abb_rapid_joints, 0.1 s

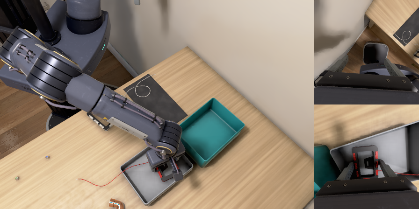R joints 17 53 6 70 -30 56 49, 579 -331 20, -1 0 -100, -72 -70 1, 79. L joints -23 -3 -5 117 -20 73 25, 318 196 255, 0 0 -100, 0 -100 0, 110. Torso joints 504. Camera 636 -587 867, -16 47 -87, 95 32 0
T_ROB_R: MoveAbsJ [16.7,53.2,5.7,69.6,-29.6,56.4,48.8], vmax, fine, tool0;
T_ROB_R: g_MoveTo 78.8;
T_ROB_L: MoveAbsJ [-23.1,-2.6,-5.2,116.9,-20.2,73.2,25.1], vmax, fine, tool0;
T_ROB_L: g_MoveTo 110.0;
Set_torso [503.6];

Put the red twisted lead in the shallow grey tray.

T_ROB_R: MoveAbsJ [15.8,50.1,5.9,69.9,-28.5,58.9,49.4], vmax, fine, tool0;
T_ROB_R: g_MoveTo 38.8;
